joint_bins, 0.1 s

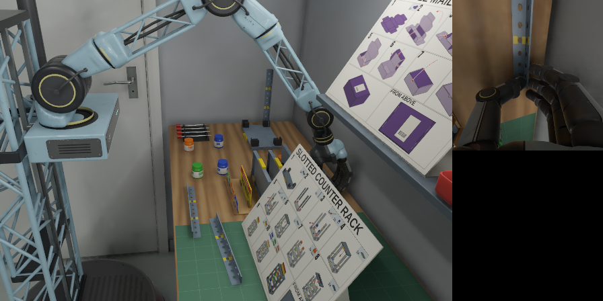R joints 0 56 -4 87 11 17 -11, 905 -35 831, 34 0 -94, 94 -1 34, 0, tips 0 -14 175, 30 9 177, 0 9 177, -30 7 177. Torso joints 549. Base. Camera 349 -1068 1509, 15 88 -45, 99 -15 3

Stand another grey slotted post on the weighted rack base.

127 125 127 129 128 130 129 0 128 128 128 128 128 128 128 128 128 128 128 128 128 128 128 128
